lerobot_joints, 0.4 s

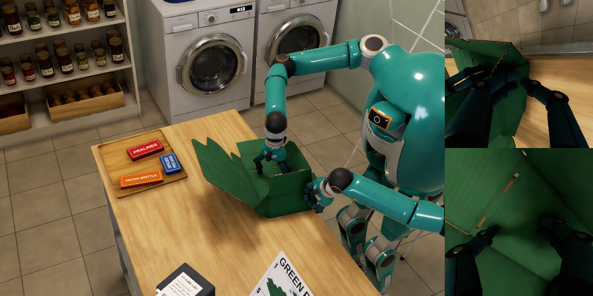R joints 81 43 -72 88 82 -84 -63, 491 -108 869, 0 1 -100, -58 82 1, 72, tips 0 -45 145, 12 44 146, -12 44 146. L joints 64 53 -51 100 94 -71 -47, 456 85 913, -3 -52 -86, 16 84 -51, 2, tips 0 11 145, 12 -8 146, -12 -9 146. Torso joints 479. Base. Camera 1157 926 2044, -32 -69 -65, -91 41 0
{"right_j1.pos": 80.8, "right_j2.pos": 42.5, "right_j3.pos": -71.6, "right_j4.pos": 88.1, "right_j5.pos": 81.8, "right_j6.pos": -84.3, "right_j7.pos": -63.4, "right_grip.pos": 57, "right_thumb_x.pos": 0.0, "right_thumb_y.pos": -44.9, "right_thumb_z.pos": 145.1, "right_index_x.pos": 11.5, "right_index_y.pos": 43.9, "right_index_z.pos": 146.2, "right_middle_x.pos": -11.5, "right_middle_y.pos": 43.6, "right_middle_z.pos": 146.2, "left_j1.pos": 63.6, "left_j2.pos": 52.9, "left_j3.pos": -51.0, "left_j4.pos": 100.5, "left_j5.pos": 93.8, "left_j6.pos": -71.4, "left_j7.pos": -46.9, "left_grip.pos": 2, "left_thumb_x.pos": 0.0, "left_thumb_y.pos": 11.2, "left_thumb_z.pos": 145.4, "left_index_x.pos": 11.5, "left_index_y.pos": -8.1, "left_index_z.pos": 145.8, "left_middle_x.pos": -11.5, "left_middle_y.pos": -8.7, "left_middle_z.pos": 146.5, "t1.pos": 478.6, "forward.pos": 0.0, "left.pos": 0.0, "turn_left.pos": 0.0}

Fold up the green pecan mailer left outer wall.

{"right_j1.pos": 80.5, "right_j2.pos": 42.2, "right_j3.pos": -72.2, "right_j4.pos": 87.8, "right_j5.pos": 80.8, "right_j6.pos": -83.8, "right_j7.pos": -63.1, "right_grip.pos": 58, "right_thumb_x.pos": 0.0, "right_thumb_y.pos": -45.9, "right_thumb_z.pos": 146.1, "right_index_x.pos": 11.5, "right_index_y.pos": 44.4, "right_index_z.pos": 147.0, "right_middle_x.pos": -11.5, "right_middle_y.pos": 44.6, "right_middle_z.pos": 148.1, "left_j1.pos": 72.0, "left_j2.pos": 48.6, "left_j3.pos": -57.6, "left_j4.pos": 102.0, "left_j5.pos": 86.3, "left_j6.pos": -76.5, "left_j7.pos": -35.5, "left_grip.pos": 5, "left_thumb_x.pos": 0.0, "left_thumb_y.pos": 11.3, "left_thumb_z.pos": 145.1, "left_index_x.pos": 11.5, "left_index_y.pos": -12.0, "left_index_z.pos": 147.7, "left_middle_x.pos": -11.5, "left_middle_y.pos": -11.5, "left_middle_z.pos": 146.8, "t1.pos": 477.2, "forward.pos": 0.1, "left.pos": 0.0, "turn_left.pos": 0.0}
